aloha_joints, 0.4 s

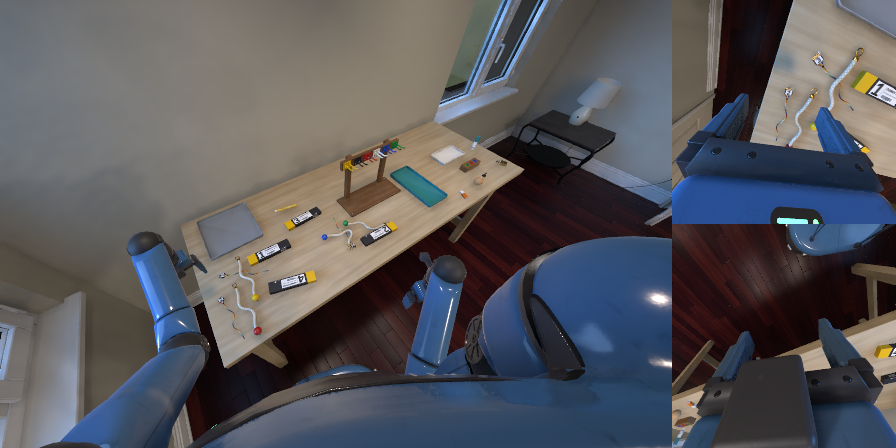R joints 37 -15 130 1 -114 142, 283 -359 1027, 3 0 -100, -3 100 0, 94. L joints 20 26 80 1 -105 -171, 562 389 1027, 2 -1 -100, 48 -88 1, 94. Torso joints 845. Base. Camera 103 -19 1764, 60 -16 -79, -26 -96 0
[0.349, 0.458, 1.388, 0.011, -1.831, -2.986, 1.00, 0.637, -0.269, 2.277, 0.024, -1.981, 2.485, 1.00, 0.845, 0.000, 0.000, 0.000]

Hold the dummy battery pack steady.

[0.350, 0.458, 1.386, 0.011, -1.830, -2.986, 1.00, 0.637, -0.269, 2.276, 0.024, -1.980, 2.486, 1.00, 0.845, 0.068, -0.083, 0.005]
